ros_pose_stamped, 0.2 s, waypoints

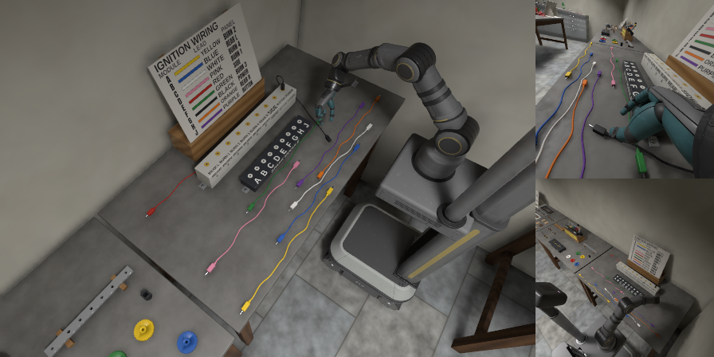R 468 45 935, -46 25 -85, 47 88 1, 17, tips 13 19 105, 13 59 105, 6 37 62. Base. Camera 159 859 1873, 30 -43 -85, -81 -59 1
pose: {position: {x: 0.4676, y: 0.0449, z: 0.9351}, orientation: {x: -0.231, y: -0.934, z: -0.069, w: 0.265}}
gripper: {position: 0.0165}
thumb: {thumb_x: 0.0127, thumb_y: 0.0189, thumb_z: 0.1046}
index: {index_x: 0.0129, index_y: 0.0592, index_z: 0.1051}
middle: {middle_x: 0.0057, middle_y: 0.0369, middle_z: 0.0620}
base: {forward: 0.0000, left: 0.0000, turn_left: 0.000}

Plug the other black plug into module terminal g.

pose: {position: {x: 0.4593, y: 0.0493, z: 0.9057}, orientation: {x: -0.233, y: -0.924, z: -0.074, w: 0.293}}
gripper: {position: 0.0166}
thumb: {thumb_x: 0.0128, thumb_y: 0.0189, thumb_z: 0.1042}
index: {index_x: 0.0127, index_y: 0.0595, index_z: 0.1052}
middle: {middle_x: 0.0057, middle_y: 0.0369, middle_z: 0.0615}
base: {forward: -0.0002, left: 0.0002, turn_left: 0.000}
